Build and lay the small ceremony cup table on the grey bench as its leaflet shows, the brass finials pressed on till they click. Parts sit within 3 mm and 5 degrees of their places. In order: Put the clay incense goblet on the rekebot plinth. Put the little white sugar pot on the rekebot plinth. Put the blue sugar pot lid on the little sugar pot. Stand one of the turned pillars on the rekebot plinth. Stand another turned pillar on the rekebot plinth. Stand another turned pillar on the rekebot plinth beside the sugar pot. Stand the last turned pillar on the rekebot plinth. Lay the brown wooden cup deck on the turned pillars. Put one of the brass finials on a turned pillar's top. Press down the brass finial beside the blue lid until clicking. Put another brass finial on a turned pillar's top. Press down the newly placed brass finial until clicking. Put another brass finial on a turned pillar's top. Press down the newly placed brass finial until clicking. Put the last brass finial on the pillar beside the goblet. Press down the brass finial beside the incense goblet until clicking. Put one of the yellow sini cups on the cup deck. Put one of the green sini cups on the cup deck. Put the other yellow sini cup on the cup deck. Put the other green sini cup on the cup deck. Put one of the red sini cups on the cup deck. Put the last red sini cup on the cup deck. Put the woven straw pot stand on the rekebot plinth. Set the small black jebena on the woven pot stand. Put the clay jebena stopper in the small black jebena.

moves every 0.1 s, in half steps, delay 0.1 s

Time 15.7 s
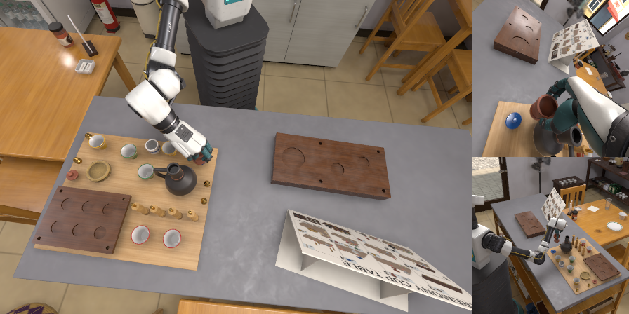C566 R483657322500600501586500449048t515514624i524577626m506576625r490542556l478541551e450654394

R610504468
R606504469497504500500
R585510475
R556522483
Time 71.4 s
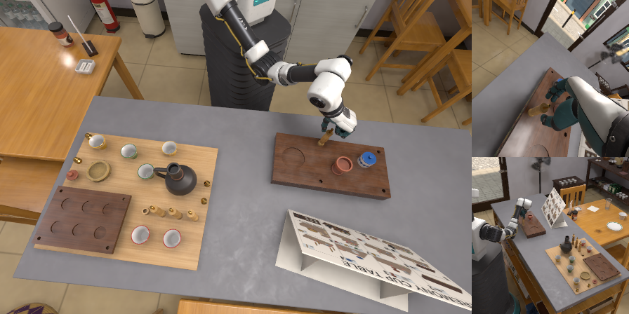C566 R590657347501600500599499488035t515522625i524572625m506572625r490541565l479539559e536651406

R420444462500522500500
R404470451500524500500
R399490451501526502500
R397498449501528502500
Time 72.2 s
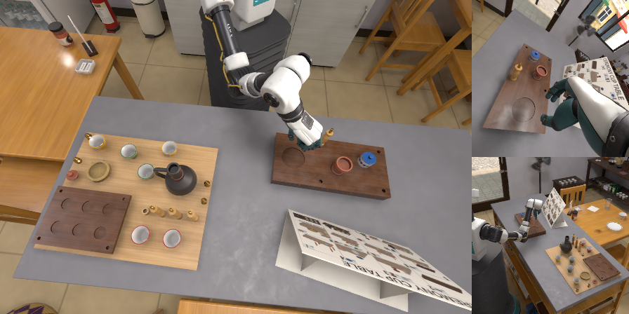C566 R552650327500600500589500455035t515522625i524572625m506572625r490540566l479539559e509654391

R397500449500526500500
R396500448500526500500
R397502449498528501500
R397502449498528501500
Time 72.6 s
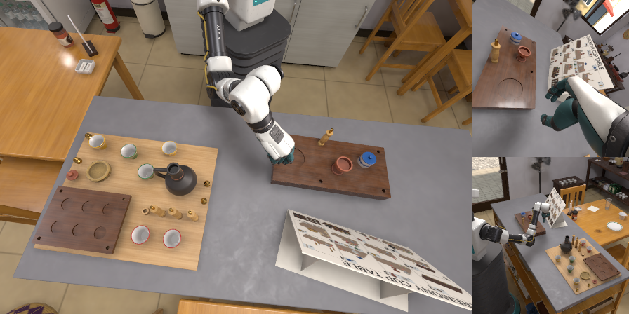C566 R529651315500600500578500437035t515522625i524572625m506572625r490540566l479539559e491653387

R399502451500528500500
R399504451500528500500
R397506449500528500500
R397506449498526501500
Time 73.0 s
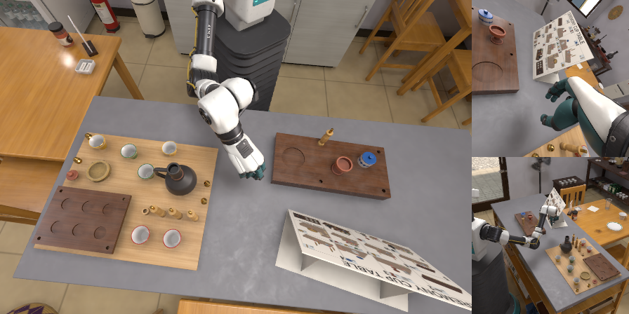C566 R512652306500600500567500425035t515522625i524572625m506572625r490540566l479539559e475649385

R397508449498526501500
R399508451498528501500
R399510451498528501500
R397510449498528501500
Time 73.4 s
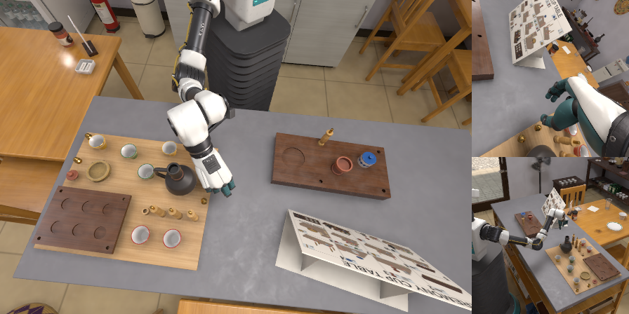C566 R489655294500600500550500413035t515522625i524572625m506572625r490540566l479539559e466644384

R397510449498528501500
R397508449498528501500
R401510451498526501500
R404508451498526501500
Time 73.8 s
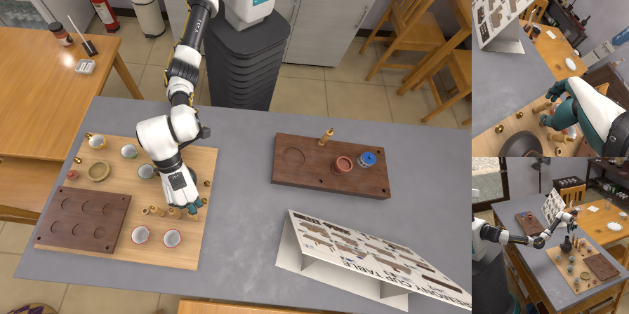C566 R471657285500600500535500406035t515522625i524572625m506572625r490540566l479539559e464637382

R423512462498522501500
R451520478498514501500
R478520492498506501500
R493510501
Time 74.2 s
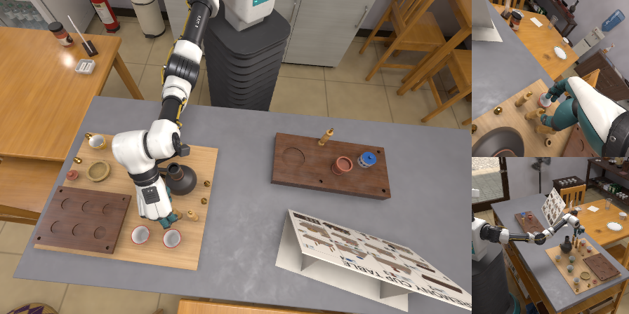C566 R460661279500600500525500403035t515522625i524572625m506572625r490540566l479539559e466631379

hold
hold
R501496504
hold
R501508507
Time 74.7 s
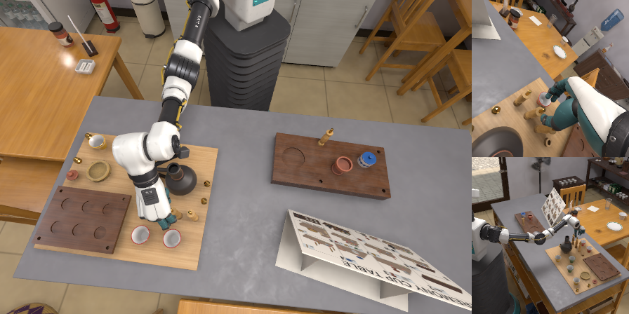C566 R460662279500600500525500403035t515522625i524572625m506572625r490540566l479539559e466631379

R499528511500502500500
R497548513
R498558510
R498556507
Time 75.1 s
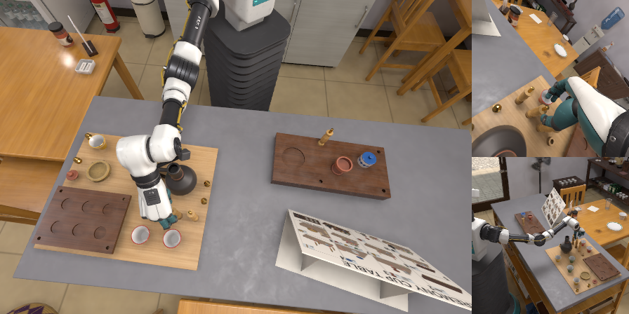C566 R459670280500600500524500403035t515522625i524572625m506572625r490540566l479539559e464635381

R501546507
R502528506
R501510504
R501500504
